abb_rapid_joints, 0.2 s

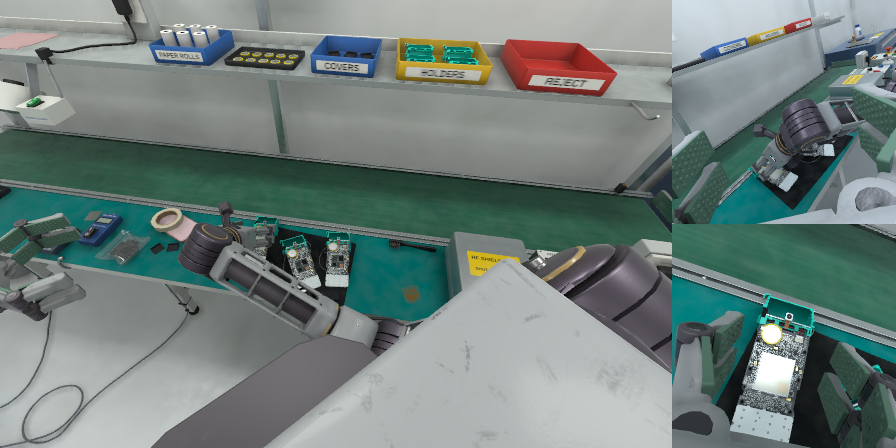R joints 16 -2 -30 99 140 95 63, 616 -149 69, 55 -51 -66, -68 -73 0, 78. L joints 18 33 -7 108 117 -78 119, 512 128 305, -3 -100 -8, -100 3 -2, 112. Torso joints 304. Camera 91 -44 639, 55 -39 -74, -57 -82 0
T_ROB_R: MoveAbsJ [15.7,-1.6,-30.0,98.6,140.1,94.6,63.4], vmax, fine, tool0;
T_ROB_R: g_MoveTo 77.9;
T_ROB_L: MoveAbsJ [17.8,32.9,-6.5,108.0,117.1,-78.5,119.3], vmax, fine, tool0;
T_ROB_L: g_MoveTo 112.0;
Set_torso [304.3];

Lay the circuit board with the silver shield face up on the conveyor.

T_ROB_R: MoveAbsJ [14.9,-2.0,-28.0,95.7,139.7,90.4,64.0], vmax, fine, tool0;
T_ROB_R: g_MoveTo 77.3;
